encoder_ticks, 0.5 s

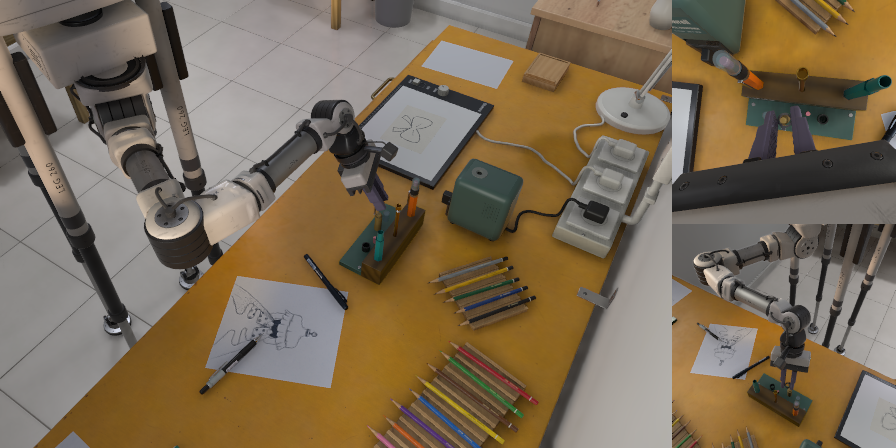R joints 17 91 -86 121 67 -82 -112, 625 348 962, 37 29 -88, 60 -80 -1, 18. Torso joints 647. Base. Camera 1197 -262 1825, -50 43 -75, 64 77 1
2245,3087,1073,3426,2816,1115,779,18,647,0,0,2048

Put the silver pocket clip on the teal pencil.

2338,3117,1132,3382,2892,1113,682,11,646,0,0,2048
